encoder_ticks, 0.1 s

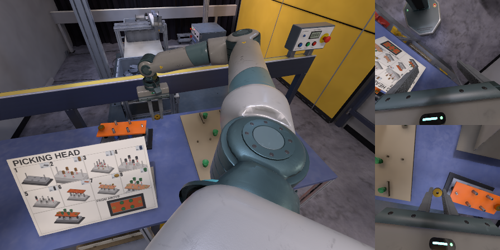R joints 94 78 -109 100 -92 75 -111, 510 -560 160, 0 0 -100, 72 69 0, 29. L joints 85 35 -63 120 -81 113 -94, 499 154 367, 0 0 -100, 0 100 0, 128. Torso joints 813. Base. Head -62 45. Camera 94 -75 721, 33 -63 -70, -89 -46 0
3118,2931,813,3185,1003,2906,781,29,3015,2445,1332,3410,1122,3334,973,128,813,0,0,2048,1338,2555

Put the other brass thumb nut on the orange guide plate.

3114,2843,821,3128,1023,2906,736,19,3014,2445,1332,3410,1122,3333,973,128,814,0,0,2048,1339,2556
